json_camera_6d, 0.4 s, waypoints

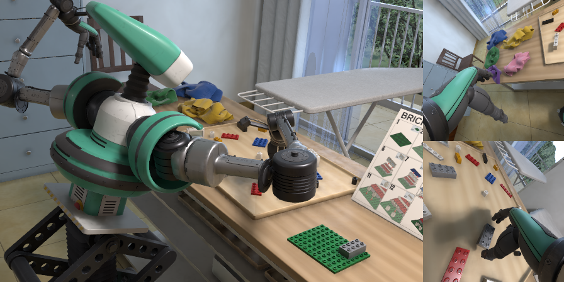R 194 83 1555, -5 92 39, 27 -36 89, 80, tips 15 -1 124, 24 94 125, 7 94 125, -10 41 66, -21 39 60. L -421 -286 1730, -7 92 38, -46 31 -83, 96, tips 15 12 123, 21 -106 124, 4 -106 125, -13 -107 122, -28 -104 102. Base. Camera 719, 5 -92 -39
{"right": {"position": [0.194, 0.083, 1.555], "rotation": [-0.961, -0.149, 0.231, 0.270, -0.360, 0.893], "gripper": 0.080, "thumb": [0.015, -0.001, 0.124], "index": [0.024, 0.094, 0.125], "middle": [0.007, 0.094, 0.125], "ring": [-0.010, 0.041, 0.066], "little": [-0.021, 0.039, 0.060]}, "left": {"position": [-0.421, -0.286, 1.730], "rotation": [0.883, 0.234, -0.406, -0.464, 0.308, -0.831], "gripper": 0.096, "thumb": [0.015, 0.012, 0.123], "index": [0.021, -0.106, 0.124], "middle": [0.004, -0.106, 0.125], "ring": [-0.013, -0.107, 0.122], "little": [-0.028, -0.104, 0.102]}, "base": [0.000, 0.000, 0.000]}

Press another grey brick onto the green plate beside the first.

{"right": {"position": [0.192, 0.102, 1.563], "rotation": [-0.962, -0.149, 0.230, 0.270, -0.360, 0.893], "gripper": 0.080, "thumb": [0.015, -0.002, 0.124], "index": [0.024, 0.095, 0.125], "middle": [0.007, 0.094, 0.125], "ring": [-0.010, 0.040, 0.066], "little": [-0.022, 0.039, 0.059]}, "left": {"position": [-0.421, -0.286, 1.730], "rotation": [0.883, 0.234, -0.406, -0.464, 0.308, -0.831], "gripper": 0.096, "thumb": [0.015, 0.012, 0.123], "index": [0.021, -0.106, 0.124], "middle": [0.004, -0.106, 0.125], "ring": [-0.013, -0.107, 0.122], "little": [-0.028, -0.104, 0.102]}, "base": [0.000, 0.000, 0.000]}
